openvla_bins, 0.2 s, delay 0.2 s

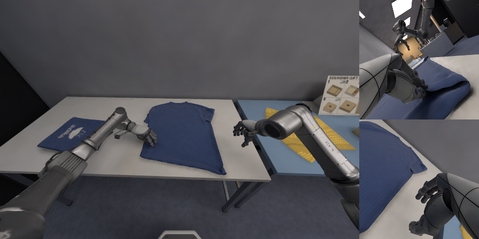R 300 98 619, -1 74 67, -8 -67 74, 53, tips 13 16 134, 25 85 135, 6 85 135, -11 86 132. L -163 149 758, 52 74 43, -80 23 56, 0, tips 17 -43 135, 27 -52 135, 6 -52 135, -11 -52 132. Base. Head 0 42. Camera 650, 0 -74 -67

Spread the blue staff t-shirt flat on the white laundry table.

128 128 128 128 128 128 130 128 128 128 128 128 128 128 128 128 128 128 128 129 128 127 128 128 128 0 128 128 129 128 128 128 128 128 128 128 128 128 128 128 128 128 128
